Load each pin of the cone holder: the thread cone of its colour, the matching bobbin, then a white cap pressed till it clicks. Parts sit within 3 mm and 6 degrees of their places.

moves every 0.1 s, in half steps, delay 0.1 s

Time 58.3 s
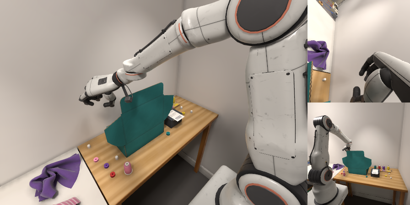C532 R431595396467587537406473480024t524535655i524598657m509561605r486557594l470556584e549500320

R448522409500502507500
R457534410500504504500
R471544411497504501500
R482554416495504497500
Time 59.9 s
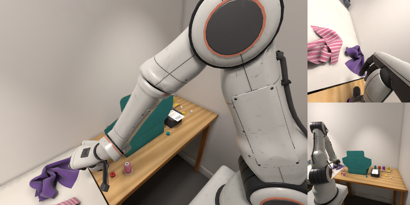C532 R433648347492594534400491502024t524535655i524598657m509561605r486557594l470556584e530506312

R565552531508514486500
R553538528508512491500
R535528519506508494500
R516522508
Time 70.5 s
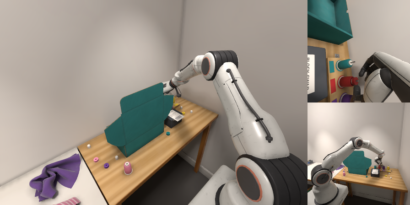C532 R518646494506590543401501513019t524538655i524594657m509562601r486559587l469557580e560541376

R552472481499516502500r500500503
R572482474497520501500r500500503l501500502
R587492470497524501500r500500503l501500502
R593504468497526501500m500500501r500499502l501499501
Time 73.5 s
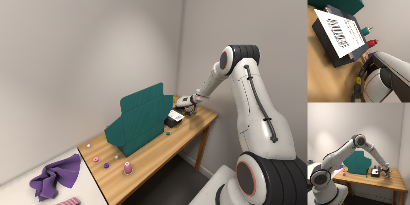C532 R561670482520592534415499553011t524544654i525590656m509561605r486558594l469555585e575536374

Rt500502500i501495500
R500498496t500499499i500499499
R500490496t500502498i500498498m500500498r500500498l501500498
R499476497t501504498i501496498m500499495r500500496l501501496
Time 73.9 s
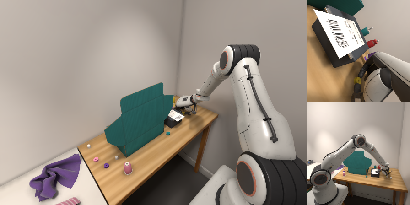C532 R561669481520592534415499553010t524544654i525588656m509561605r486558594l469555585e575535373

R498454503t500503499i500497499r500500496
R495438508t500502500i500498500m500500495r500500496l501501496
R486424522498498499500m500500495r500500496l500501497
R478418538498496499500r499500496l500501497
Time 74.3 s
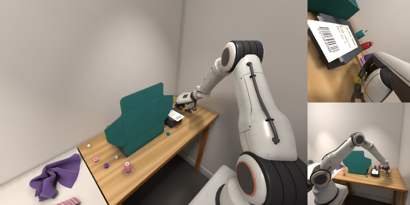C532 R560661482520592534415499552008t524544654i525587656m509561600r486558589l470556580e575531371

R471420555500496500500t500503499i500497499m500501497r499501497l500501497
R467428564500496500500m500501497r500501497l500501497
R461440574500496500500t501504498i501496498m500501496r500501497l500501497
R457450580500496500500t501505498m500501496r500501497l500501497
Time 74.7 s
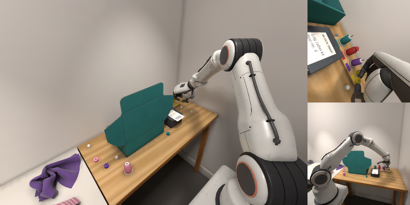C532 R554645493520592534413500550009t524545654i525587656m509562595r486558584l469558576e572531371

R457466577502496501500i501495498m500501497r500501497
R462476573502496501500m500501497r500502498l500501498
R470494556t501506499m500501498r499502498
R478508538503498502500i501495498
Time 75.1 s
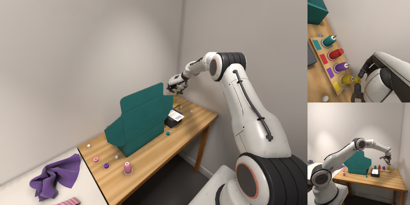C532 R546637510519592534412501547009t525545654i525586656m509563590r486560581l469559573e568545379

R488516519
R497518505
R498512499t500505498
Rt500503499i500497499
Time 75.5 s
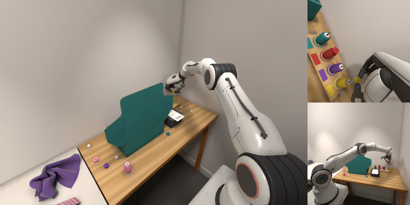C532 R543641516518592534411500546009t525545655i525586656m509564589r485561580l468560572e567554383

Rt500502499m500500502r500500502l501499502
Ri500498499m500499504r500499503l501498503
R502498497m500499504r500499503
R504506498m500499503r500499502l501499502
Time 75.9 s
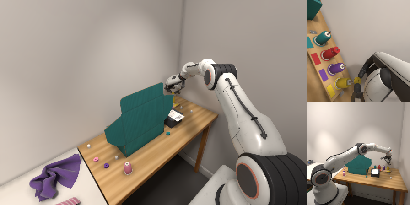C532 R542641516518592535411500546009t525545655i525587656m509563591r485560582l469559574e567554383

R503512499
R501516498
R501516498
R499518497
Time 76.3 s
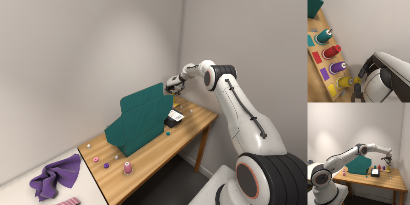C532 R543644516518592535411500546009t525545655i525587656m509562594r486559584l469558576e568556383

R499522497
R499520497
R499516497
hold
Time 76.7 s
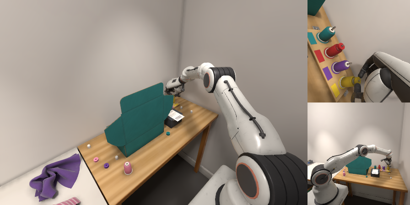C532 R543649516518592535411500546009t525545654i525587656m509562594r486559584l469558576e568558384

R500500496
hold
hold
hold
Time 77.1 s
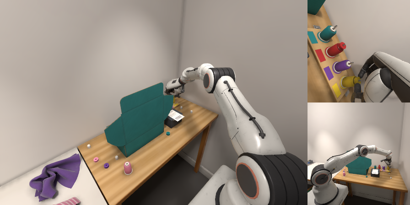C532 R543650516518592535411500546009t525545654i525587656m509562594r486559584l469558576e568558384

R499496497t500502500i500498500
Rt500501500i500499500
Rt500499500i500501500
R501496498t500498500i500502500
Rt500498500
R499494497t500497500i500503500
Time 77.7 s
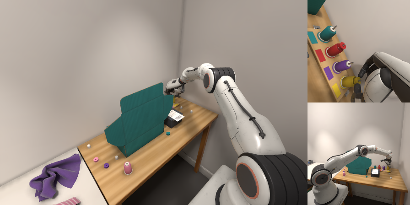C532 R543650516518592535411500546011t525544655i525588657m509562594r486559584l469558576e568558384

R499484497t500495500i499505500m500500503r500499502l500499502
R499470497i499505500m500499507r500498504
R500450493498498499500m500500508r500497505l500500502
R498434485m500500506r500498504l501500502
